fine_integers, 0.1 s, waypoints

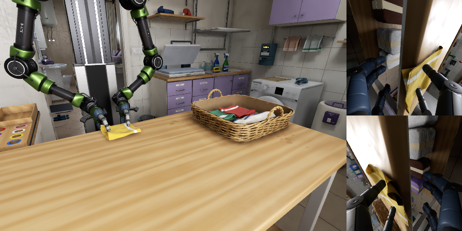R 335 -53 859, 73 19 -66, -67 0 -74, 78, tips 0 -48 145, 12 48 147, -12 48 147. L 326 48 859, 73 -15 -67, 67 0 74, 79, tips 0 48 146, 12 -48 147, -12 -47 147. Base. Camera 1187 -195 1263, -79 49 -36, 53 85 0
33518,-5330,85875,-17371,16027,-5785,7848,0,-4796,14531,1152,4756,14663,-1151,4768,14666,32596,4796,85920,17391,16257,6118,7878,0,4848,14585,1151,-4762,14665,-1152,-4718,14693,0,0,0

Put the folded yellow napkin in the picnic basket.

33488,-5337,85745,-17328,15906,-5980,6347,0,-4387,14544,1152,4799,14683,-1151,4769,14667,32511,4862,85648,17289,16124,6280,6414,0,4384,14623,1152,-4817,14633,-1151,-4798,14607,52,-2,-1
